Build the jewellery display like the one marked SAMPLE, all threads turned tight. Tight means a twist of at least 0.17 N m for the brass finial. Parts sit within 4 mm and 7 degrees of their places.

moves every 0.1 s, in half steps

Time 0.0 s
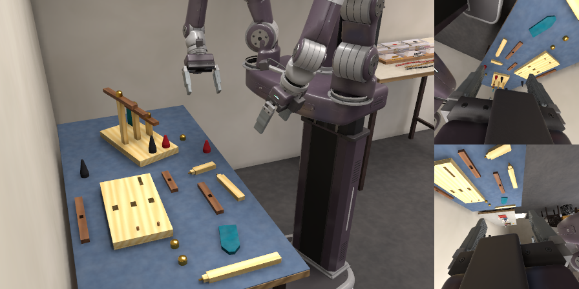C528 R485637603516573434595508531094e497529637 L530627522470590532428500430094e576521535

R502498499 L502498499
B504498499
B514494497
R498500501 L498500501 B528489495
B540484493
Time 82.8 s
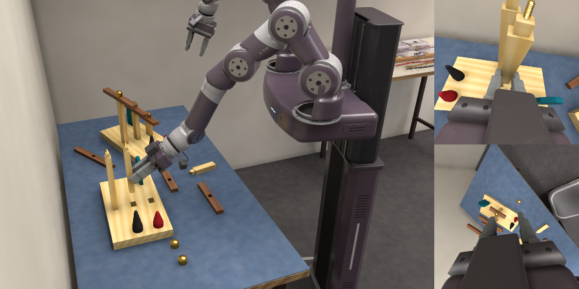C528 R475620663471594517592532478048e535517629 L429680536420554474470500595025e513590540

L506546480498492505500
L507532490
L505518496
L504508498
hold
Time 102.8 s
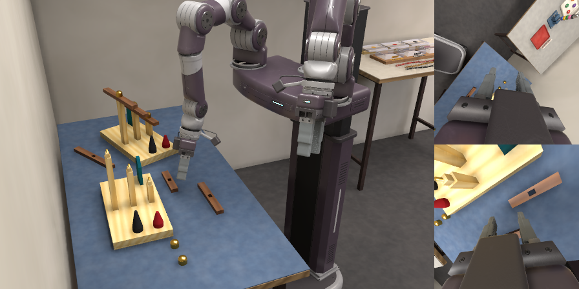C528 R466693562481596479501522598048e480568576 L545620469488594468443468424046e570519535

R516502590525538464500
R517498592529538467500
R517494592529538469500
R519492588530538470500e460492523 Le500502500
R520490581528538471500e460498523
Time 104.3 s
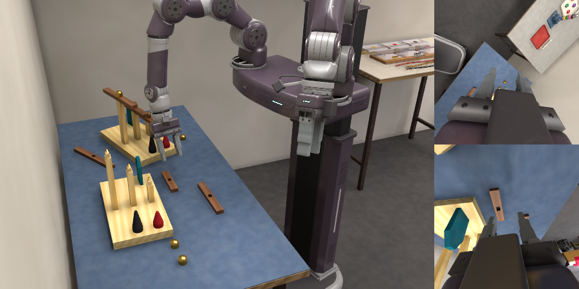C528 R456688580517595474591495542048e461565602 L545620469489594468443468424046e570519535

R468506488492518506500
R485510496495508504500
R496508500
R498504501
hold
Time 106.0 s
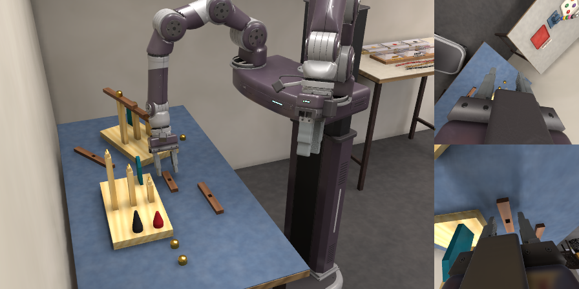C528 R453703578512595470593500537048e459579602 L545620469489594468443468424046e570519535

R502530499498500501500
R500516500
R501506502
R501502502
hold
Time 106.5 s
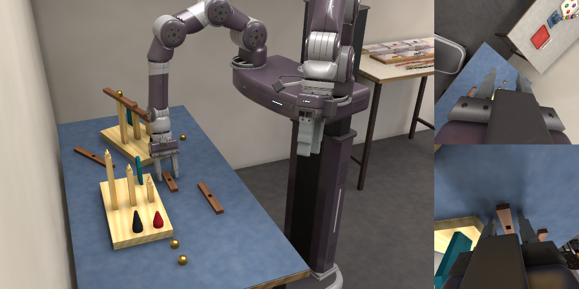C528 R453707578512595469593500537048e459584602 L545620469489594468443468424046e570519535

hold
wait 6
R502498499500500500460
R502498499500500500460
R501498502500500500460
R501498502500500500477
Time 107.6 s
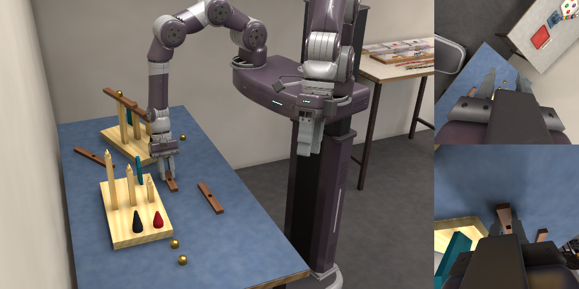C528 R453707578512595470593500537023e459584602 L545620469489594468443468424046e570519535

hold
hold
R501494502
R501488502
R502472499
R501454493
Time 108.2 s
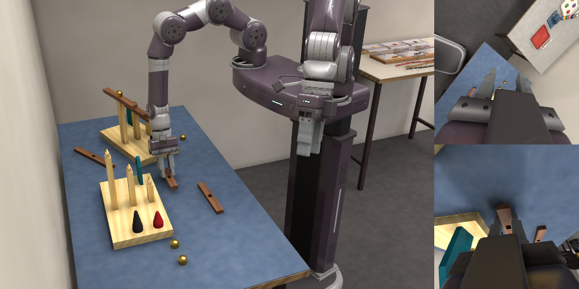C528 R453703578511595470593501537023e459582602 L545620469489594468443468424046e570519535

R500434480
R498420468500502500500
R497412455
R496410444
R494412436499502498500
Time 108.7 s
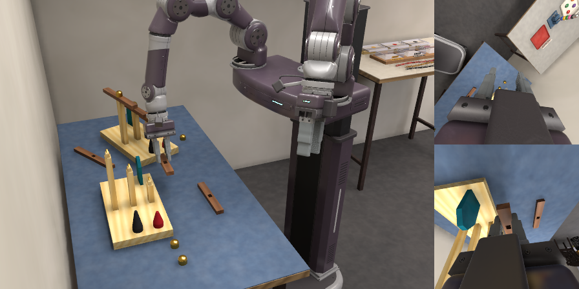C528 R451681566511595470593501535023e464563597 L545620469489594468443468424046e570519535

R492418431
R491436429500502500500
R491460429500502500500
R493486437
R494510450499502498500
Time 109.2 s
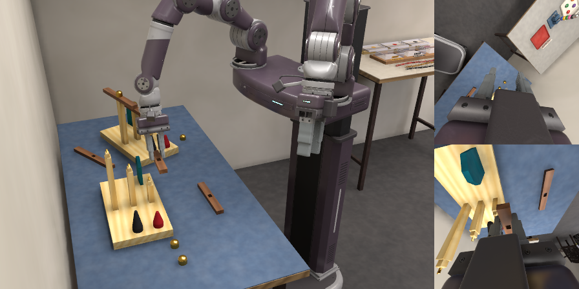C528 R449671549511595470594500534023e470555589 L545620469489594468443468424046e570519535

R495524467
R498526486
R499520498
R501512502
hold
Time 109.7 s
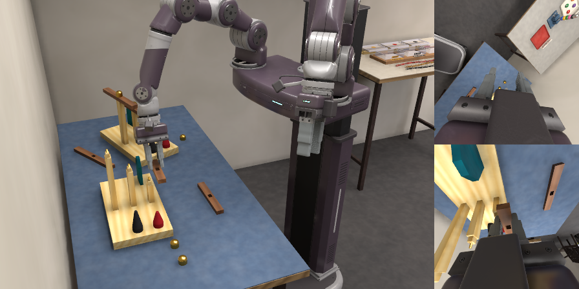C528 R448676545511595469594500533023e469561586 L545620469489594468443468424046e570519535

hold
R501500502
hold
hold
hold
R496498500
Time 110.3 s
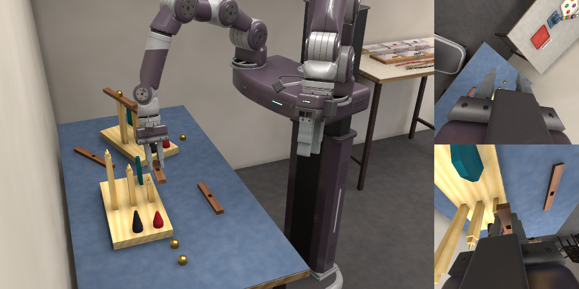C528 R448676545511595470594500533023e469561586 L545620469489594468443468424046e570519535

R490498498
R482500495
R477502493
R476502496
R479502497
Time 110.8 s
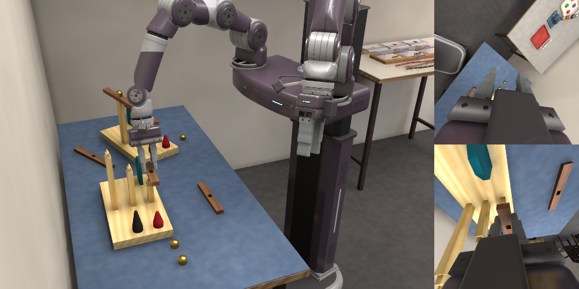C528 R443677544511595470594500533023e467564586 L545620469489594468443468424046e570519535

R488502497
R495500498
R498498501
hold
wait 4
R504500503
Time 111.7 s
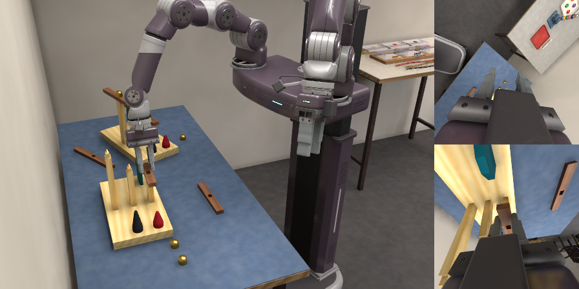C528 R442678543511595469594500533023e466565586 L545620469489594468443468424046e570519535

R504504503497502499500
R503506501
R501508502
R501508502
R501508502
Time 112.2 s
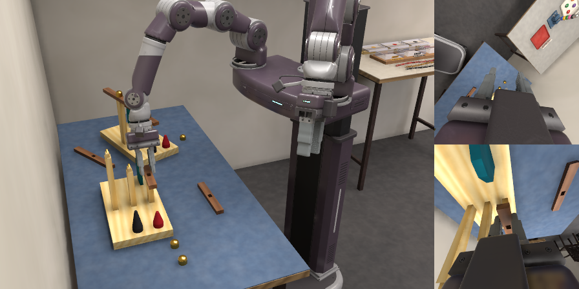C528 R442680543511594468595500532023e465567586 L545620469489594468443468424046e570519535

R503508501
R503510501
R501510502
R501510502
R501508502
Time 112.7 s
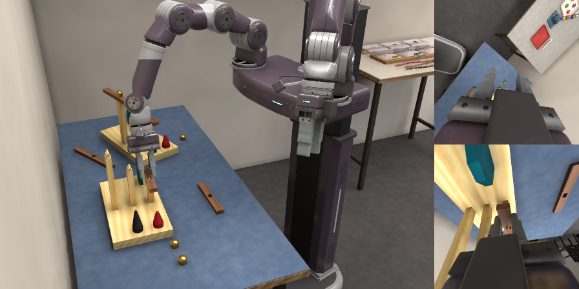C528 R442683543511594468595500532023e465570585 L545620469489594468443468424046e570519535

R501508502
R501508502
R502508504
R502506504
R501498502
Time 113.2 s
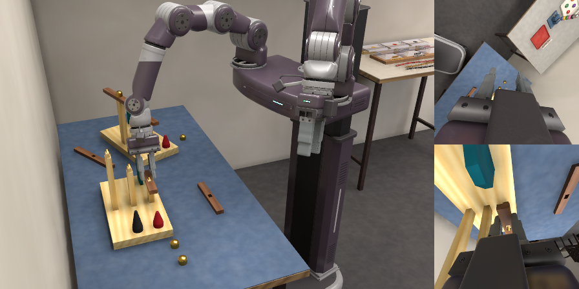C528 R442684543511594468595500532023e464571585 L545620469488594468443467424046e570519535

hold
hold
hold
hold
hold
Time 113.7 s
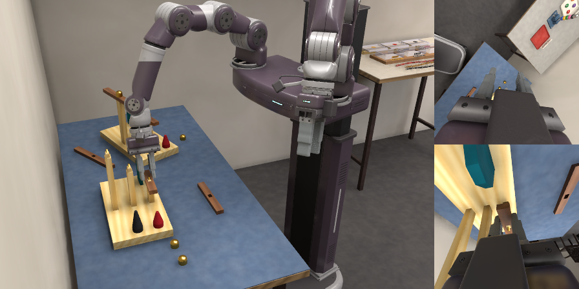C528 R442684543511594468595500532023e464571585 L545620469489594468443468424046e570519535

R501498502500500500525
hold
hold
R504500503
R504498503
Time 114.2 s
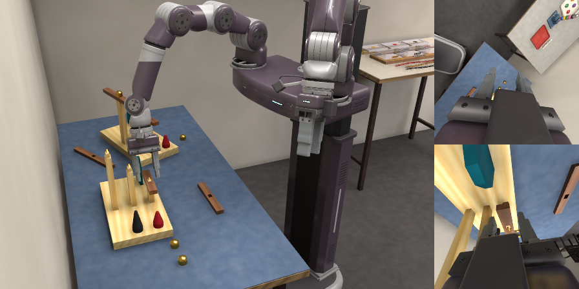C528 R442684543511594469595500532048e464571585 L545620469489594468443468424046e570519535

R500492504
R499484507
R498466510
R499444512
R506432508499498498500
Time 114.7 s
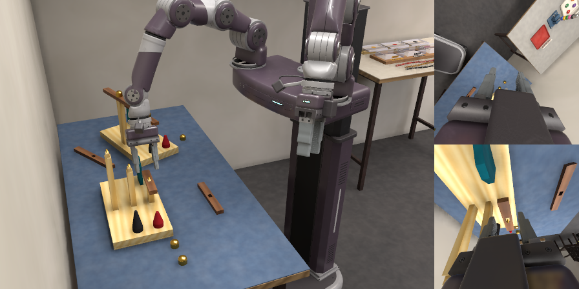C528 R442676545511594468595500532048e465565587 L545620469489594468443468424046e570519535

R519432502496498497500
R540450492493496494500
R564476481489494492500
R586506475488494493500
R598528478488496493500
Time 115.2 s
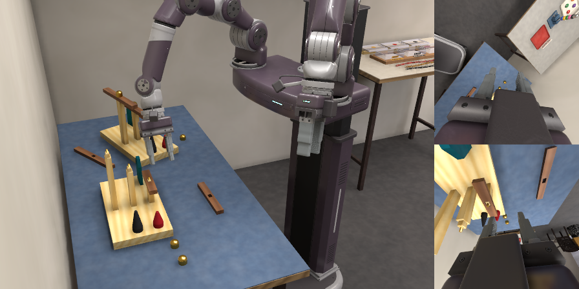C528 R457669541517591461593498536048e472556587 L545620469489594468443468424046e570519535

R604542491491496495500
R603546507
R595550528502500504500
R584552547508500507500
R568548556512498507500
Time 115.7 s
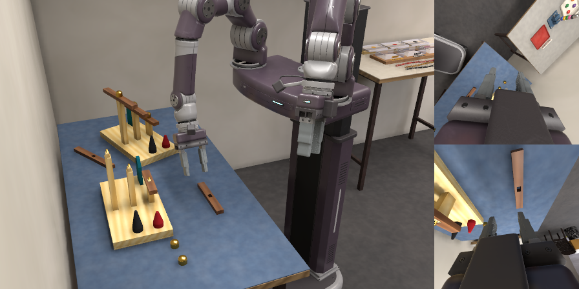C528 R481682546515592463593500537048e482562582 L545620469489594468443468424046e570519535

R553542552514498507500
R537534540511500506500
R521526526508500503500
R509516515
R503510507
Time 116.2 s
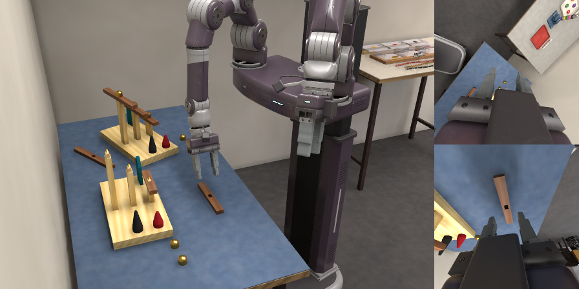C528 R488690554512595470593500538048e488567582 L545620469489594468443468424046e570519535

hold
R501500502
hold
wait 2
R499512503
R499528503
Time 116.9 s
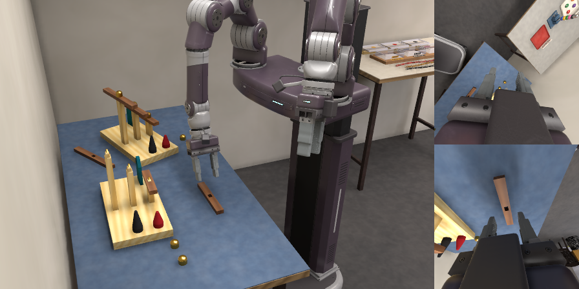C528 R488692554512595470593500538048e487568582 L545620469489594468443468424046e570519535

R499544503499500503500
R498554501
R501554502
R501546502
R499530503
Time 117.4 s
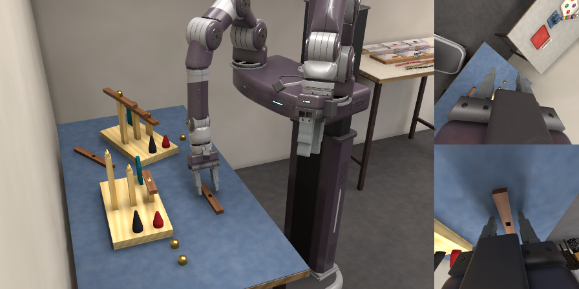C528 R488705554512595470592500538048e487581580 L545620469489594468443468424046e570519535

R499514503
hold
R501500502
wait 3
R501498502500500500460
R501498502500500500460
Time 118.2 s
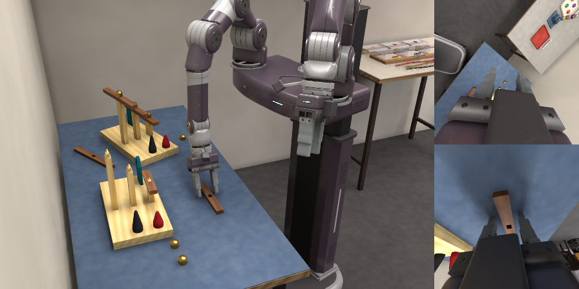C528 R487706554511595470593501538048e486583580 L545620469489594468443468424046e570519535

R502500504500500500460
hold
R501498502
R501498502500500500469
R501498502
hold
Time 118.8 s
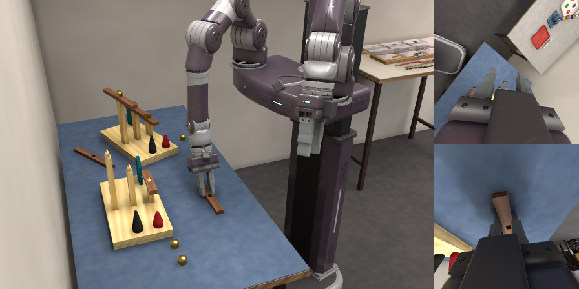C528 R487707554512595470593501538023e486583580 L545620469489594468443468424046e570519535

R501496502
R501490502
R503480501
R504464494497500499500
R505446482494498496500
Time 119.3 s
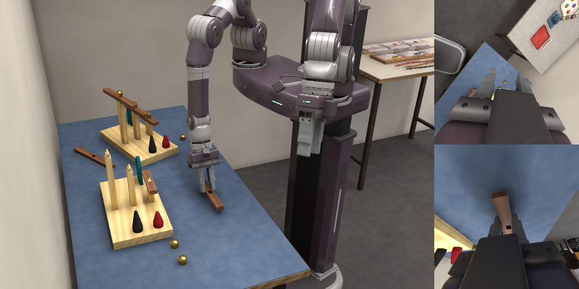C528 R488701553512594469592501538023e487579580 L545620469489594468443468424046e570519535

R512432465489498490500
R518422449486498484500
R525416440486496480500
R527412434488496479500
R519410442496496482500
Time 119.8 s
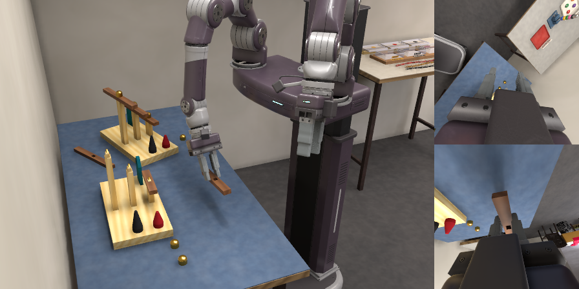C528 R493680538525588460591492540023e488564578 L545620469489594468443468424046e570519535

R507408453504498489500
R483408464512502501500
R463410469514506511500
R455422475513510518500
R453436480509512520500
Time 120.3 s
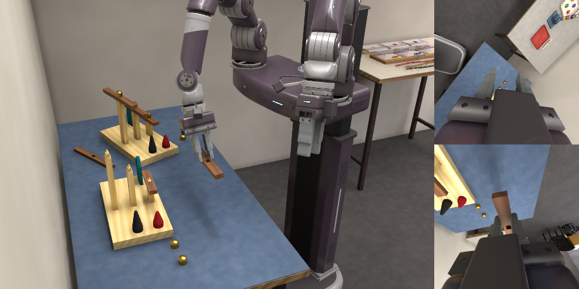C528 R486658529518593468593494535023e492546578 L545620469489594468443468424046e570519535

R464452484506510517500
R475468490503506512500
R488484497
hold
hold
hold
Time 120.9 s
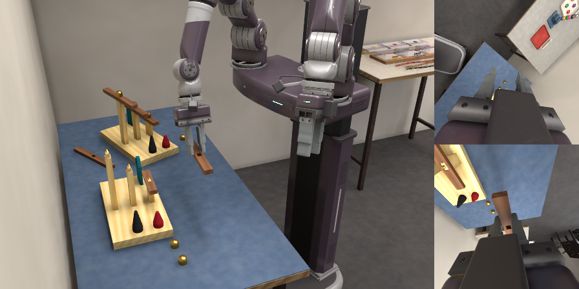C528 R481653527511595469595500532023e494541580 L545620469489594468443468424046e570519535

hold
hold
R502498504
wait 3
B502497500
B508489500
B517478501
R492500506500500500500 B525467502
